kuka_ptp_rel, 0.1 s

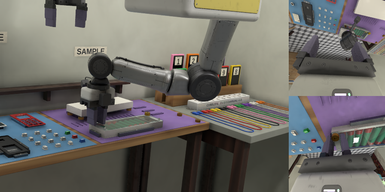R joints 13 11 -50 101 17 -101 57, 347 -27 41, -1 0 -100, -8 -100 0, 23. L joints 75 26 -79 116 80 -100 88, 419 52 332, 0 0 -100, 0 -100 0, 94. Torso joints 487. Base. Camera -563 778 405, 65 -73 -22, -73 -68 9

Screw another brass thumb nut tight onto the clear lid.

R: PTP_REL {A1 0.38, A2 -0.79, A3 -0.12, A4 -1.00, A5 -0.15, A6 0.13, A7 -0.01}
R: GRIP(21.9)
L: PTP_REL {A1 -0.10, A2 0.11, A3 -0.04, A4 0.32, A5 0.03, A6 -0.02, A7 0.22}
